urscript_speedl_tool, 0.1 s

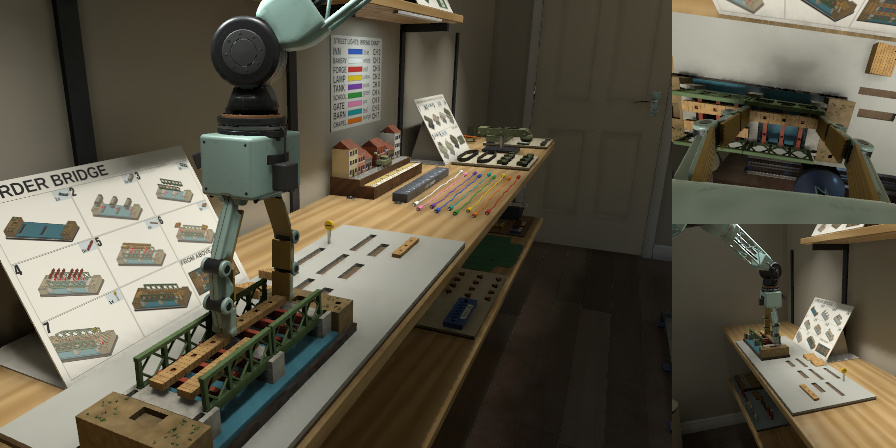R -114 332 714, -2 100 -4, 45 4 89, 128. Camera 430, 0 29 96, 100 0 0

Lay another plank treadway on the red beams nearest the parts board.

speedl(in_tool([0.000, 0.000, 0.000, -0.04, 0.02, 0.00]), a=5)
rq_move(47)
